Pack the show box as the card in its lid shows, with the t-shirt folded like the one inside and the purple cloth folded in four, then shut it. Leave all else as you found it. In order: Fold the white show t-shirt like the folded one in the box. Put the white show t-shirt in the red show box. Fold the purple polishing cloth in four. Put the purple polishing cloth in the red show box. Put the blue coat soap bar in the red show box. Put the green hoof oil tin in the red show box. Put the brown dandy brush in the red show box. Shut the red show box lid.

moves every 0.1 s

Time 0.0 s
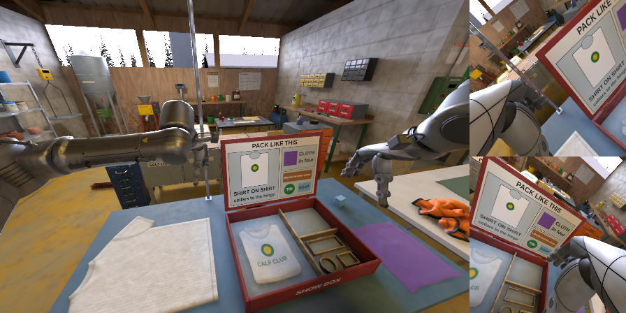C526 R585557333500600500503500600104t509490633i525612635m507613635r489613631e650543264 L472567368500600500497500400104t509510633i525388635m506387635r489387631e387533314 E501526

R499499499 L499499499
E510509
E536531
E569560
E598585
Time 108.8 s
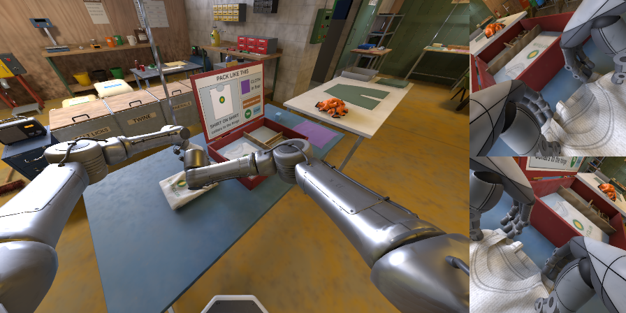C542 R472648375489599493561512578039t514523634i525579635m507579635r488579631e543571329 L452648401491599490409488460040t514477634i525421635m507421635r489421631e400565322 E500542

R501510499e495505498 L501509499
R501507498 L501507499
R501504499 L501504498
R501504499i500500501 L501503498
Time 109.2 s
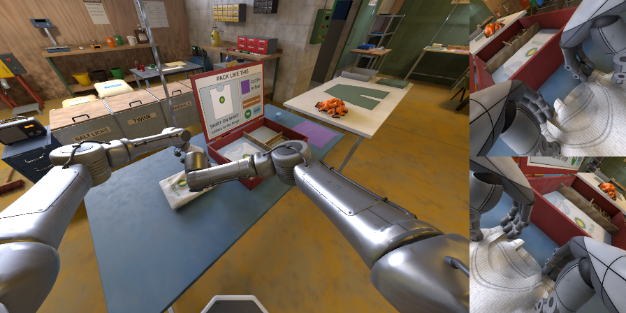C542 R472651376489599494561511578039t514523634i525578635m507579635r488579631e542572329 L452651402492599491409489460039t514477634i525422635m507421635r489421631e402568323 E500542

Rm500500501
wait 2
Ri500502501
R500504498t500501500i500499500m500498500r500498500 Lt500498500i500500501m500502500r500502500
R499503497499500500500t501505500i500496500m500495500r500495500 L499502498t501495500i500503500m500505500r500505500
R499503496500500500500i500495500m500495500 L498502497500500500500i500504500m500505500
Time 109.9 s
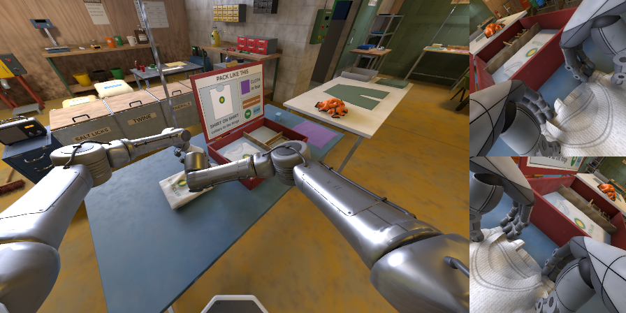C542 R472651376489599495561511578036t514524634i525576635m507576635r488577631e542572329 L452651402492599491409489460036t514476634i525423635m507424635r489423631e402568323 E500542

R498502496500500499500m500495500r500495500 L497502496501500500500t501495500i500504500m500505500r500505500
R498502496t501504500i500496500m500495500r500495500 L497501495501500499500t501496500i500504500m500505500r500505500
R498502496500500499500i500496500m500495500r500495500 L497501495t501496500i500503500m500505500r500505500
R498501496t501503500i500496500m500495500r500495500 L497501496t501496500i500504500m500505500r500505500
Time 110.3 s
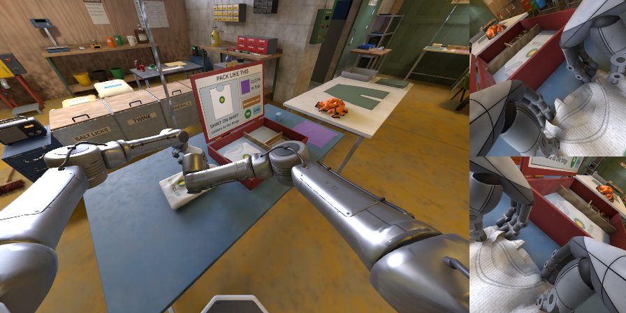C542 R471651375491599496562509578024t515529634i525571635m507569635r489570631e541572328 L451652401494599492409491460026t515471634i525428635m507430635r489430631e399568321 E500542

R498501496500500499500t501504500i500496500m500495500r500495500 L498500497501500500500t501496500m500505500r500505500
R498501496500500499500i500496500m500495500r500495500 L498500496501500499500i500504500m500506500r500505500
R498501496t501504500i500496500m500495500r500495500 L498500496501500499500t501496500i500504500m500506500r500505500
R498501496501500499500t501504500i500496500m500495500r500495500 L498500496501500499500t501496500i500504500m500506499r500505500
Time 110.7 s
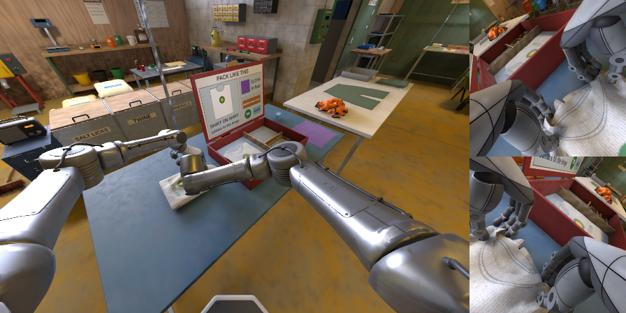C542 R470651374492600497562508578015t516533634i525566635m507563636r489564631e539572328 L450651400495600493409492460017t516467634i525432635m507436636r489436631e397568320 E500542

R498500496t501504500i500496500m500495500r500495500 L498500496t501496500i500504500m500506499r500505500
R498500496501500499500t501504500i500496500m500494500r500495500 L497500496501500499500t501496500i500504500m500506500r500505500
R498500497t501504500i500495500m500494499r500495500 L498500496t501496500i500505500m500505500r500505500
R498500497500500499500t501504500i500495500m500494499r500494500 L498500496501500499500t501495500i500505500m500506499r500505500
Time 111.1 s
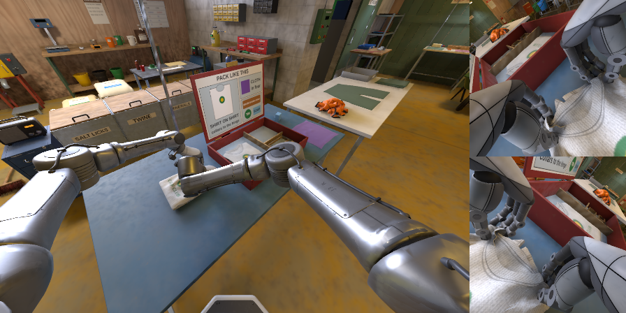C542 R469651373493600498562506578006t516537634i525562636m507557636r489558632e538572328 L449651399496600495409494459008t516463634i525436636m507442636r489442631e395568319 E500542

R499501498500500499500t501504500i500494499m500494499r500494500 Lt501495500i500506500m500507499r500505500
Rt501505500i500494500r500495500 Lt501494500i500506500r500505500
Rt501504500i500494500 Lt500498499i500507499m499503499
Rt500501499i499493499 Li499509499
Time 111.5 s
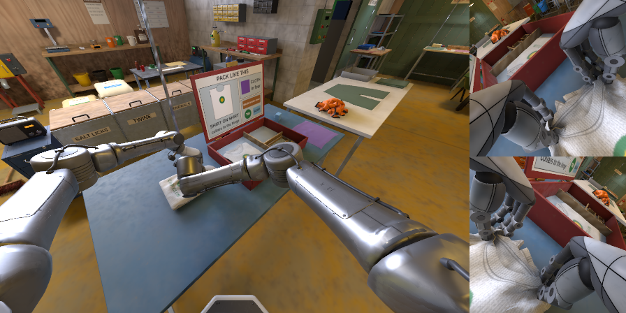C542 R468651373494600498562505578002t516538635i526558637m507555636r489552632e537572328 L448651399496600495409495459005t516463636i526440637m507444637r489448632e394568318 E500542

R500501498t501510497i498493497m499496498 Li499509498
Rt503526491i496486494m499491496 Lt501495499i499505499m500503499
Rt505539483i495479490m499488494 Lt502480494i497509496m500507497
Rt506541479i495476488m499487492 Lt504466486i495517491m499511494
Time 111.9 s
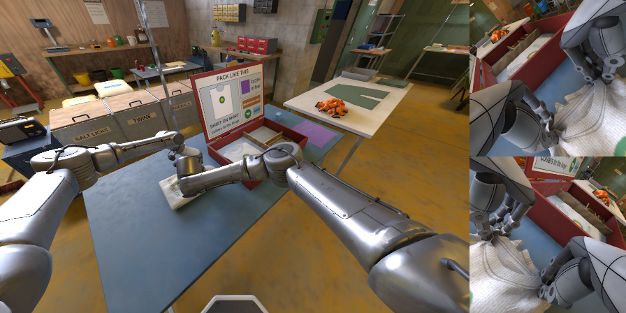C542 R468651373494600498562505578000t517540635i524557636m508554636r489551632e537572327 L448651399496600495409495459003t516463635i525443636m507445636r489449632e394568318 E500542

Rt505540479m498486492 Lt506458479i494523488m499514492
Rt505540479 Lt505459479
Rt505539480 Lt505460480
Rt505539480 Lt505462480
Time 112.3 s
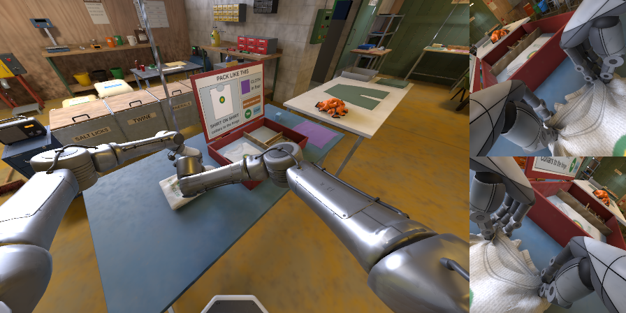C542 R468651373494600498562505578000t517542634i525557636m504552636r489551632e537572327 L448651399496600495409495459000t517459634i526443636m503447635r489449631e394568318 E500542

R501499498t505539480 L500499498t505462480
R501496498t505539480 L500496498500500499500t505462480
R501492499501500499500t505539480 L500492498t505462480
R500487498t505538480 L500487498501501499500t505462481e498493500
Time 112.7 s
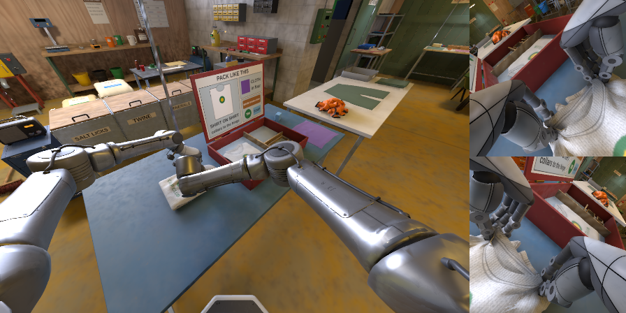C542 R469649373495600499562504578000t517543634i525557636m504551635r489551632e537572327 L448649398497600495409496459000t517459634i526443636m503448635r489450631e393567317 E500542

R499484498501500499500t505538480 L500483498502501499500t505462481
R499482497501500498500t505538480 L500482497501500498500t505463481
R499481497501500498500t505538480e495488502 L498481497501500498500t505463480
R498480496502500498500t505538480 L498480496501500498500t505463480
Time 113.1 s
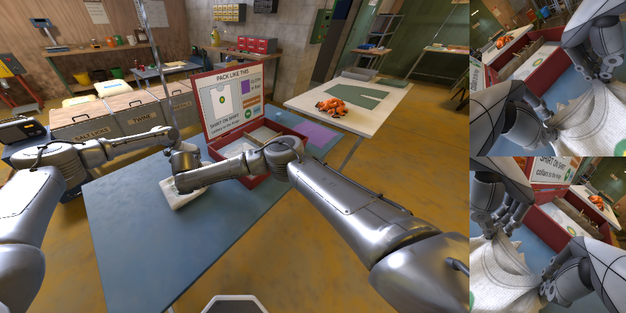C542 R468643372497600500562502578000t517543634i525557636m504551635r489551632e537568328 L448643398500600497408499460000t517458634i526443636m503447635r489450631e390563316 E500542

R498479497502500498500t505538480 L497479496501500498500t505463480
R497481496501500498500t505538480 L497480496501500498500t505463480
R498484497t505538480 L497484496501500499500t505463480
R499491497t505537480 L500491497t505463480
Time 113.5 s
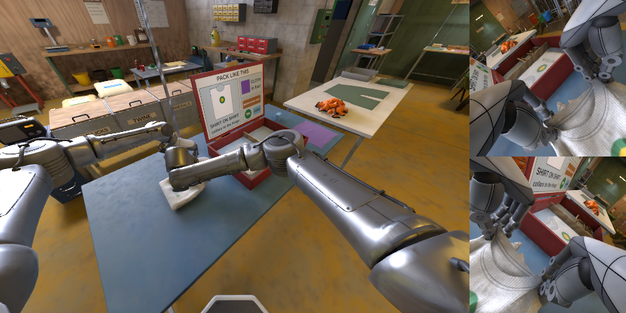C542 R466635371499600502562499578000t517543634i525557636m504551635r489551632e535563329 L446635397502600499408502460000t517458634i526443636m503447635r489450631e385560314 E500542

Rt505537480 Lt505463480
Rt505538480 Lt505463480
Rt505538480 Lt505463480
Rt505538480 Lt505463480
Rt505538480 Lt505463480
R501499499501500500500t505538480 Lt505463480
